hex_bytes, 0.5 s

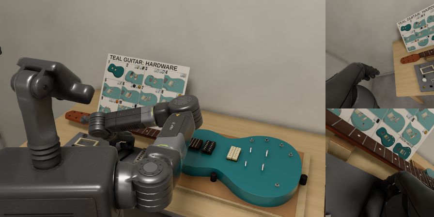R -179 804 1023, 0 100 0, 60 0 80, 59, tips 15 -4 125, 15 97 126, 7 44 69, -10 40 61, -21 39 55. L -529 358 921, 1 100 1, -1 1 -100, 96, tips 15 12 123, 21 -106 124, 4 -106 125, -13 -107 122, -28 -104 102. Base. Camera 817, -1 51 86, 100 2 0

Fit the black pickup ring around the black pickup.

7FB8057108008008008AD8008008008008008008008017C680280A7CD7F280E7D9800800800800800800000800800800800800800800800800800800800800800800800800800
